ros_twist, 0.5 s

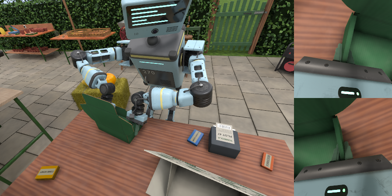R 525 -198 31, 43 -8 -90, -8 -100 5, 11. L 542 32 24, 43 -5 -90, -10 -100 0, 9. Base. Camera 941 347 657, -70 -37 -62, -41 91 -9

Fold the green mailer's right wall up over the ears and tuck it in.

right_twist: {linear: {x: -0.001, y: 0.001, z: 0.004}, angular: {x: 0.18, y: -0.05, z: 0.01}}
right_gripper: {position: 0.004}
left_twist: {linear: {x: 0.000, y: 0.000, z: 0.000}, angular: {x: 0.00, y: 0.00, z: 0.00}}
left_gripper: {position: 0.002}
cmd_vel: {linear: {x: 0.000, y: 0.000}, angular: {z: 0.000}}
